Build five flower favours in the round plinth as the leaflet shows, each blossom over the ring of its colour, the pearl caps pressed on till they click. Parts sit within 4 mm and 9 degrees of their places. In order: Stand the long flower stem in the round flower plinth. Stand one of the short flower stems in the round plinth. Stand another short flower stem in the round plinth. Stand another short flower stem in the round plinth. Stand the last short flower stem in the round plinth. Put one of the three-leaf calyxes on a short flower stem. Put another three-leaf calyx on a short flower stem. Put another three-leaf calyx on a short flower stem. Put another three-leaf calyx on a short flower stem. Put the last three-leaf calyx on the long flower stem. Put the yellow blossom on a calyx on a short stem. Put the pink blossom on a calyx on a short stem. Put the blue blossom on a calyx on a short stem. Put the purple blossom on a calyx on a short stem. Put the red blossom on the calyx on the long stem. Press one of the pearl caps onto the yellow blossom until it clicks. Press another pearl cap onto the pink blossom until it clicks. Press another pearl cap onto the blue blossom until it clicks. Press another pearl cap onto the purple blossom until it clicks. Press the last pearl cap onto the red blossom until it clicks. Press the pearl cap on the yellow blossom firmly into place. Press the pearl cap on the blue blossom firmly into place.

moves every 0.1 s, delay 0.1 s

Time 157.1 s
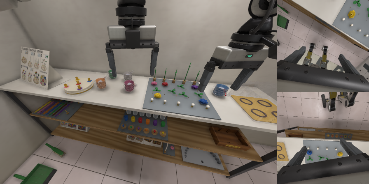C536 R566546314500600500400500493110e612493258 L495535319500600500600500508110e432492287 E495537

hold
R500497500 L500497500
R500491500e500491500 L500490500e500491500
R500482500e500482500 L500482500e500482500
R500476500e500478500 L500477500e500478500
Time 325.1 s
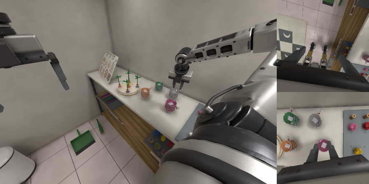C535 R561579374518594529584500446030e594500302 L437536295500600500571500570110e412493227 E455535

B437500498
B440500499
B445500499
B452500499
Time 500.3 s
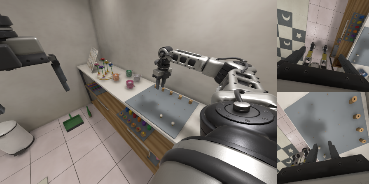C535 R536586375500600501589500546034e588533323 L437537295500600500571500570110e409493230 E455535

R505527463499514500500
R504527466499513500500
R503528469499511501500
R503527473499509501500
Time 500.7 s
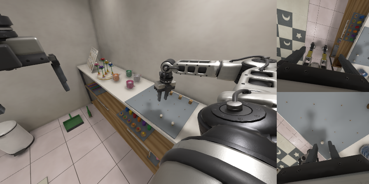C535 R537598359500600500596500528034e594529316 L437537295500600500571500570110e409493230 E455535

R503525481500507500500
R502522490500504500500
R500516497
R500510500
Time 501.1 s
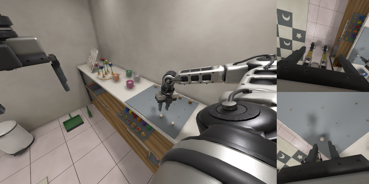C535 R538608352500600500598500519034e595528315 L437537295500600500571500570110e409493230 E455535

R500507500
R500505500
R500503500
hold
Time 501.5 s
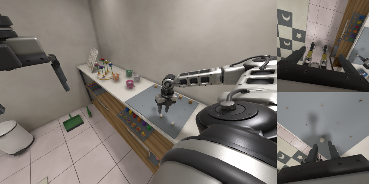C535 R538611352500600500598500519034e594529316 L437537295500600500571500570110e409493230 E455535

hold
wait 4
R499500501
hold
hold
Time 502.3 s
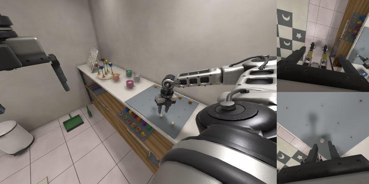C535 R538611353500600500598500519034e594529316 L437537295500600500571500570110e409493230 E455535

hold
R498510500500502500500
R497519501500503499500
R498522501
R500520500
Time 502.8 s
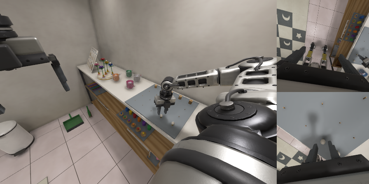C535 R537617353500600500599500516034e592531319 L437537295500600500571500570110e409493230 E455535

R500513500
R500505500
hold
hold
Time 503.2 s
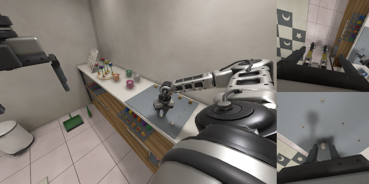C535 R537621353500600500599500516034e591532319 L437537295500600500571500570110e409493230 E455535

R500500500500500500466
hold
hold
hold
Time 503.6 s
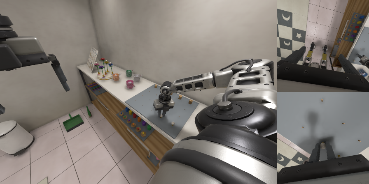C535 R537621353500600500599500516017e591532320 L437537295500600500571500570110e409493230 E455535

R500498500
R500489500
R498477502
R490467510500502500500
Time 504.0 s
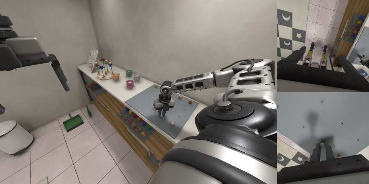C535 R537618353501600500599500516016e592531318 L437537295500600500571500570110e409493230 E455535

R482461520500503500500
R476460526500504500500
R474462529500505500500
R473464530500505500500
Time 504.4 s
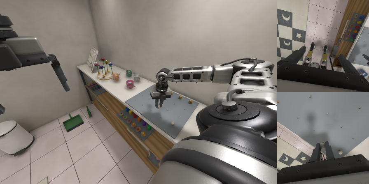C535 R529601362500600500599500511016e587535324 L437537295500600500571500570110e409493230 E455535

R472464530500504500500
R472464531500504500500e467508524
R472465531500505500500
R472465530501505500500
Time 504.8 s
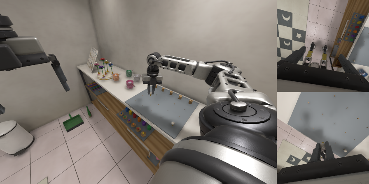C535 R517585376500600499600500504016e572539334 L437537295500600500571500570110e409493230 E455535

R474468528501504500500
R480475522501503499500
R487484515500502499500
R494492507500501500500
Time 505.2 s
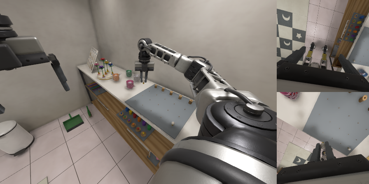C535 R507572386500600500600500499016e557537340 L437537295500600500571500570110e409493230 E455535

hold
hold
R500501500
hold
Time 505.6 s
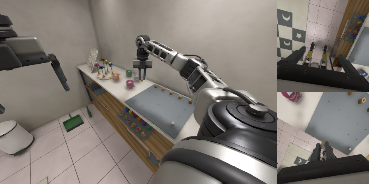C535 R506571388500600500600500498016e556537341 L437537295500600500571500570110e409493230 E455535

hold
B502500500
B507500500
B514500500
B522500500
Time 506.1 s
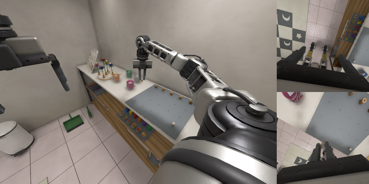C535 R506571388500600500600500498016e556537341 L437537295500600500571500570110e409493230 E455535

B529500500
B536500500
B542500500
B547500500
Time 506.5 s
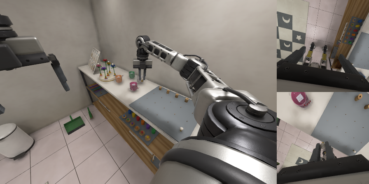C535 R506571388500600500600500498016e556537341 L437537295500600500571500570110e409493230 E455535

B553500500
B558500500
B561500499
B564500499
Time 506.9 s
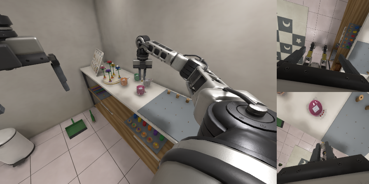C535 R506571388500600500600500498016e556537341 L437537295500600500571500570110e409493230 E455535

B567500500
B569500500
B570500500
B571500500
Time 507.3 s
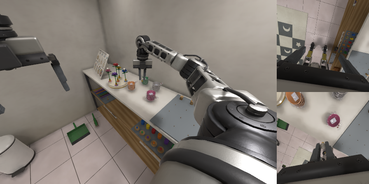C535 R506571388500600500600500498016e556537341 L437537295500600500571500570110e409493230 E455535

B570500500
B569500500
B567500500
B564500499
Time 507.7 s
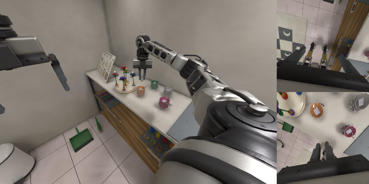C535 R506571388500600500600500498016e556537341 L437537295500600500571500570110e409493230 E455535

B560500499
B556500500
B551500500
B546500500
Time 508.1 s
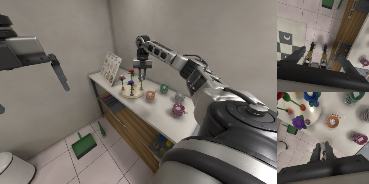C535 R506571387500600499600500498016e557537341 L437537295500600500571500570110e410493229 E455535

B540500500
B534500500
B527500500
B520500500
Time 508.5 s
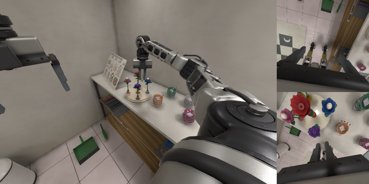C535 R506571387500600499600500498016e557537340 L437537295500600500571500570110e410493229 E455535

B512500500
hold
hold
hold
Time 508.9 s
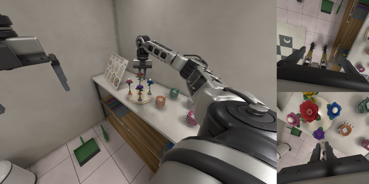C535 R506571388500600500600500498016e556537341 L437537295500600500571500570110e409493230 E455535

hold
hold
R495503503500502500500
R491505505500503500500
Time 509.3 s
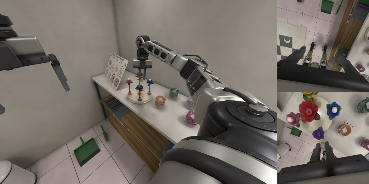C535 R505572388500600500600500497016e555537341 L437537295500600500571500570110e409493230 E455535

R492509504500502500500
R496512503501501500500
R498512502
R499509500
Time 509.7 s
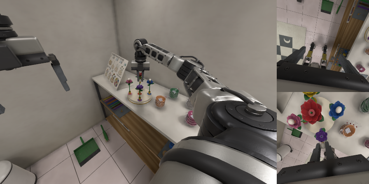C535 R503576389500600500600500495016e554539341 L437537295500600500571500570110e409493230 E455535

R500507500
R500505500
R500503500
R500502500
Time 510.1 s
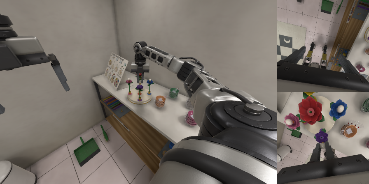C535 R503578389500600500600500495016e554540341 L437537295500600500571500570110e409493230 E455535

hold
hold
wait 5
R501500499
hold
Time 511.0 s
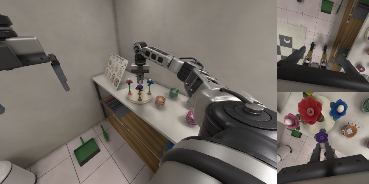C535 R503579389500600500600500495016e554540341 L437537295500600500571500570110e409493230 E455535

hold
hold
R499501504
R499502508
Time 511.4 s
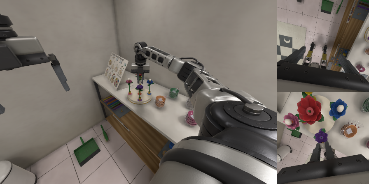C535 R503579390500600500600500495016e554540341 L437537295500600500571500570110e409493230 E455535

R499505508
R499507505
R500507502
R500505501
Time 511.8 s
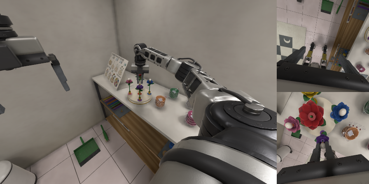C535 R503581392500600500600500495016e552540342 L437537295500600500571500570110e409493230 E455535

R500504500
R500505500
R500505500
R500505500
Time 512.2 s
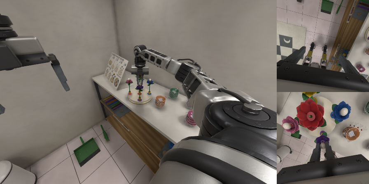C535 R503583392500600500600500495016e552541341 L437537295500600500571500570110e409493230 E455535

R501506500
R501508500
R500509500
R500509500
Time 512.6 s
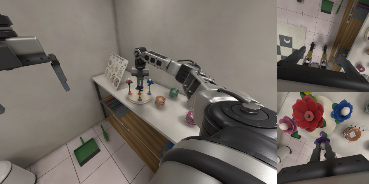C535 R503586392500600501600500495016e553542342 L437537295500600500571500570110e409493230 E455535

hold
hold
R500505500
R500501500
R500497500
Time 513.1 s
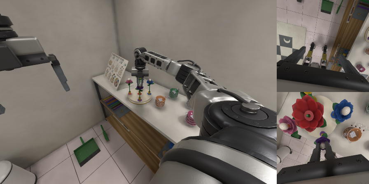C535 R503586392500600500600500495016e553542341 L437537295500600500571500570110e409493230 E455535

R500494500
hold
R500498500
hold
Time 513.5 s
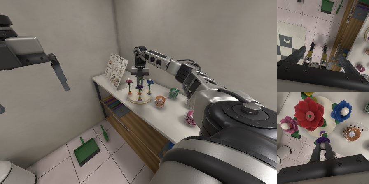C535 R503584392500600500600500495016e552541341 L437537295500600500571500570110e409493230 E455535

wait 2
R500502500499500501500
R499504499
R499504499499500501500
hold
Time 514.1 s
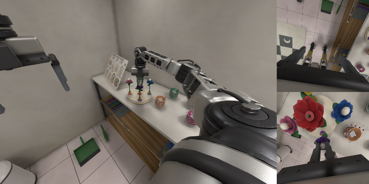C535 R502585392499600499600501495016e553542341 L437537295500600500571500570110e409493230 E455535

R500501500
R500501500500500501518
hold
hold
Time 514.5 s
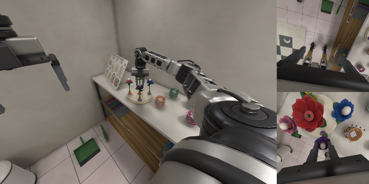C535 R503586392498600499600502495034e553542341 L437537295500600500571500570110e409493230 E455535

hold
R500498500
R500490500
R500481500
R500478500
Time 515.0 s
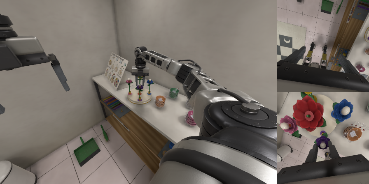C535 R502583392498600499600502495034e553540341 L437537295500600500571500570110e409493230 E455535

R500481500
R500489500
R500496500500499499500
R500500500
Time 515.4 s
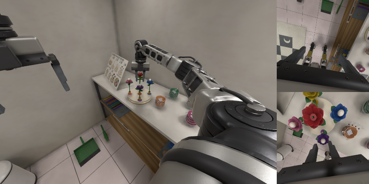C535 R503576392498600499600502495034e552539342 L437537295500600500571500570110e409493230 E455535

hold
hold
hold
B498500500
B493500500
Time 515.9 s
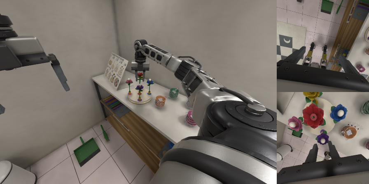C535 R503576392499600499600501496034e552539342 L437537295500600500571500570110e409493229 E455535

B487500500
B480500500
B473500499
B466500499
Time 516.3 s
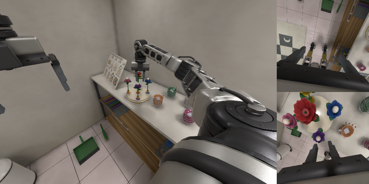C535 R503576392499600499600501496034e552539342 L437537295500600500571500570110e410493229 E455535

B460500499
B455500500
B450500500
B445500499
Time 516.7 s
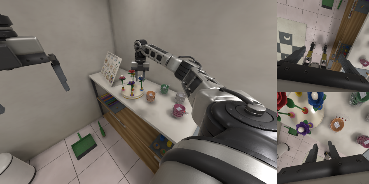C535 R503576392499600499600501496034e552539342 L437537295500600500571500570110e409493229 E455535

B441500499
B438500499
B435500499
B432500499
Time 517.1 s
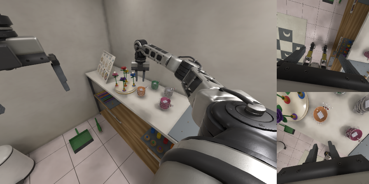C535 R503576392499600499600501496034e551539342 L437537295500600500571500570110e409493229 E455535

B430500499
B429500499
B429500499
B429500499
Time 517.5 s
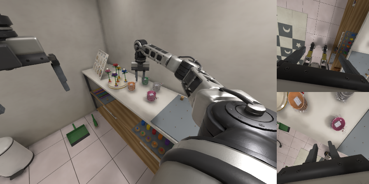C535 R503576392499600499600501496034e551539342 L437537295500600500571500570110e409493230 E455535

B430500499
B432500499
B435500499
B438500499
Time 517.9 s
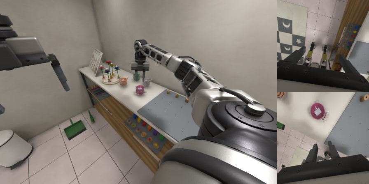C535 R503576392499600499600501496034e551539342 L437537295500600500571500570110e409493230 E455535

B441500499
B445500499
B450500499
B455500499
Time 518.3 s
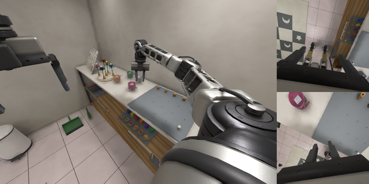C535 R502576392499600499600501496034e551539342 L437537295500600500571500570110e409493230 E455535

B460500500
B466500500
B473500500
B480500499
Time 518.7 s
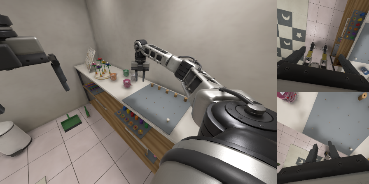C535 R502576392499600499600501496034e551539342 L437537295500600500571500570110e409493230 E455535

B487500500
B493500500
hold
hold
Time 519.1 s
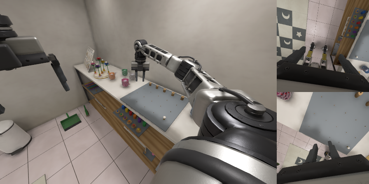C535 R503576392499600499600501496034e551539342 L437537295500600500571500570110e409493230 E455535

hold
hold
R501500499
R506504493
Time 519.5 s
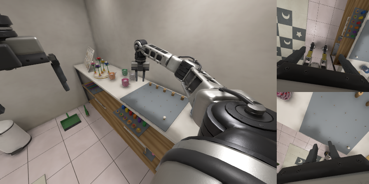C535 R503576392499600499600501496034e552539342 L437537295500600500571500570110e409493230 E455535

R513508486500499500500
R521512478
R526515472500498500500
R529517468500498500500
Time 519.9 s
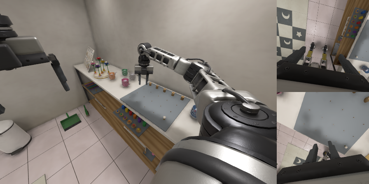C535 R511581383499600500600501498034e565540337 L437537295500600500571500570110e409493230 E455535

R530518467500498500500
R531519466
R531519466499498500500
R530518467499498500500
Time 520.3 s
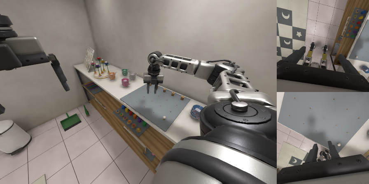C535 R524590368499600500600501500034e584536327 L437537295500600500571500570110e409493230 E455535

R529518468500498500500
R527519469
R526520471499498500500
R524521474e516488478
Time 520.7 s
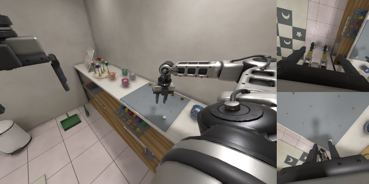C535 R536598354499600500600501503034e595528315 L437537295500600500571500570110e409493230 E455535

R521522478500499499500
R514521485
R508519491500499500500
R503515497
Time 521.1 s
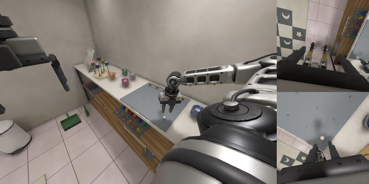C535 R543607347500600500600500505034e598525310 L437537295500600500571500570110e409493230 E455535

R501511500
R500507500
R500505500
hold
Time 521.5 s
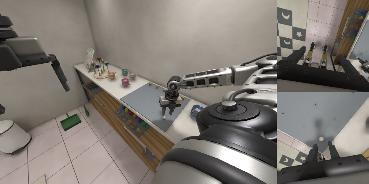C535 R543611347500600500600500505034e598526311 L437537295500600500571500570110e409493230 E455535

R500501500
R500501500
hold
hold
